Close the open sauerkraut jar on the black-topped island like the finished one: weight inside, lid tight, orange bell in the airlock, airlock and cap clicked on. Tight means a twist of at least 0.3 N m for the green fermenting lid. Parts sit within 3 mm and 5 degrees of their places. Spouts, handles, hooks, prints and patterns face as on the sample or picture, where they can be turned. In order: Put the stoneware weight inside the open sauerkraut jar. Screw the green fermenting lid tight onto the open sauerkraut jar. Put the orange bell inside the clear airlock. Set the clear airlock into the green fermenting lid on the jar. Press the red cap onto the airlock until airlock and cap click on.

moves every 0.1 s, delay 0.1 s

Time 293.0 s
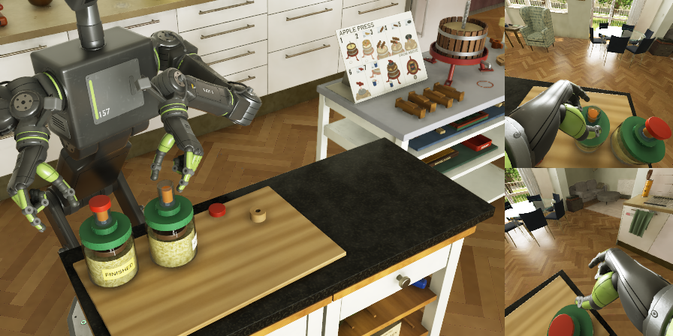C534 R403661456556577469451500413046t515505624i515588625m507543574r490540566l478539560e314637493 L453666492463577448419500558039t515490625i515416626m506456574r490460566l478460560e490670584

L517525530502500499500
L519535533502501499500
L520536533e516524539
L519536533501500499500e515522542
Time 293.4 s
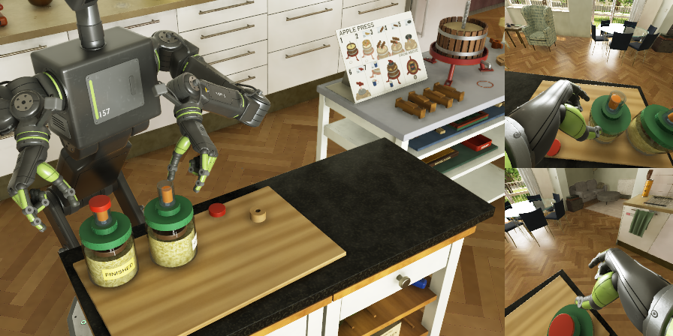C534 R403661456556577469451500413046t515505624i515588625m507543574r490540566l478539560e314637493 L461679504463578450419500559040t515491625i515416626m506456574r490460566l478460560e497680599

L519536534502500499500
L518535533502501499500
L518534532502501499500
L517530529
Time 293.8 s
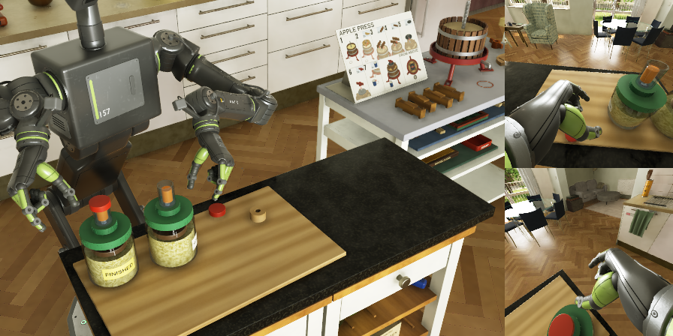C534 R403661456556577469451500413046t515505624i515588625m507543574r490540566l478539560e314637493 L469695518464580452419500559040t515491625i515416626m506456574r490460566l478460560e501688618

L514525524501500499500
L510518517
L505511511
L502504506
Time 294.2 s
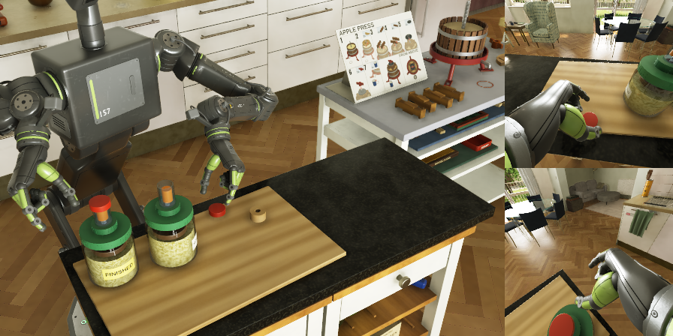C534 R403661456556577469451500413046t515505624i515588625m507543574r490540566l478539560e314637493 L473703526465581452419500559040t515491625i515416626m506456574r490460566l478460560e502691628

L501500502
hold
hold
L500503502t500499500i500499500
